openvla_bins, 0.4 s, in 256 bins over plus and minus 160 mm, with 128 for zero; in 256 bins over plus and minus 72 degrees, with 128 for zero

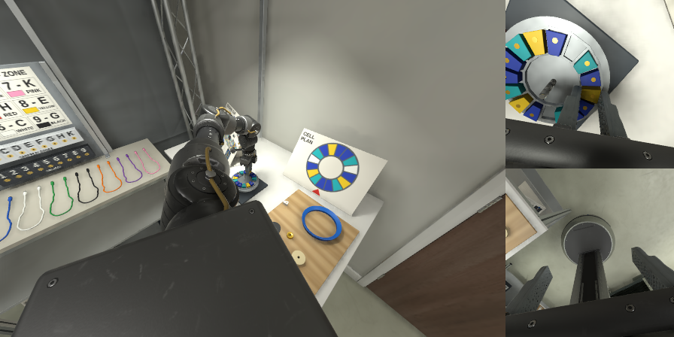R 268 336 205, 0 75 66, 39 61 -69, 110. L -23 13 967, 0 75 66, 41 -60 68, 24. Base. Head 67 41. Camera 720, 0 -75 -66

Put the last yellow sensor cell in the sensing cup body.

128 128 128 128 128 128 255 128 126 126 128 128 128 91 128 128 128 128 128
